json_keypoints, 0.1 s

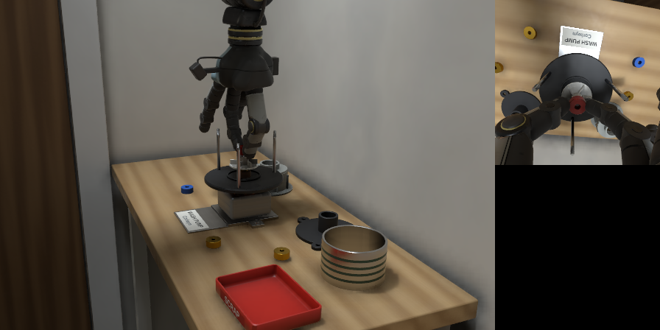R 626 -61 141, 1 4 -100, 18 98 4, 21, tips 0 -23 176, 30 114 166, 0 21 178, -30 113 166. Camera 51 -839 409, 57 76 -31, 80 -60 0
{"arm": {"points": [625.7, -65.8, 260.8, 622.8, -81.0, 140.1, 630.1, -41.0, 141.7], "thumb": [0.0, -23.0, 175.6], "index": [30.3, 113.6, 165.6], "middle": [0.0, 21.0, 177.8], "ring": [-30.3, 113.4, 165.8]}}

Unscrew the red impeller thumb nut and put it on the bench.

{"arm": {"points": [625.8, -65.7, 265.7, 624.5, -73.6, 145.3, 628.6, -48.2, 146.3], "thumb": [0.0, -9.9, 170.4], "index": [30.3, 105.6, 170.6], "middle": [0.0, 0.0, 169.6], "ring": [-30.3, 105.4, 170.8]}}
